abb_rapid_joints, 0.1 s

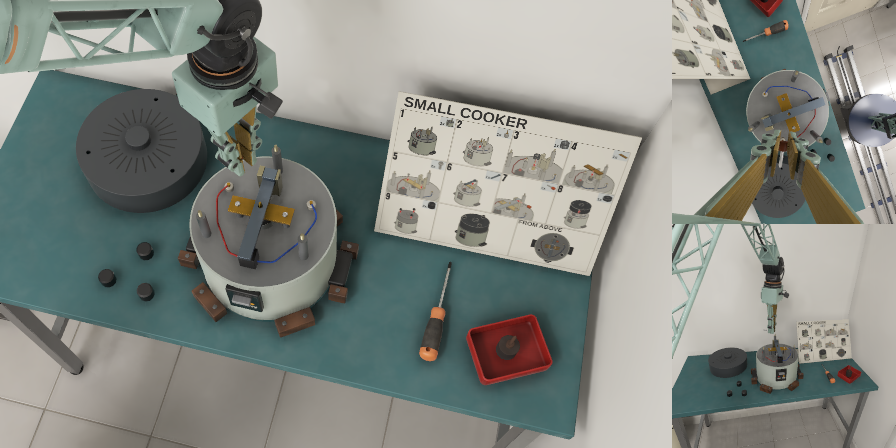R joints 28 37 92 1 52 90, 754 -382 1067, -1 1 -100, -88 47 1, 14. Torso joints 146. Base. Camera 168 -679 2141, 43 10 -90, 24 -97 0
MoveAbsJ [28.1,37.2,91.6,0.7,51.9,89.8], vmax, fine, tool0;
g_MoveTo 13.7;
Set_torso [146.0];
Set_base [0.0,0.0,0.0];

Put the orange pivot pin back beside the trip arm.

MoveAbsJ [30.5,40.2,86.1,0.1,53.5,72.7], vmax, fine, tool0;
g_MoveTo 0.0;
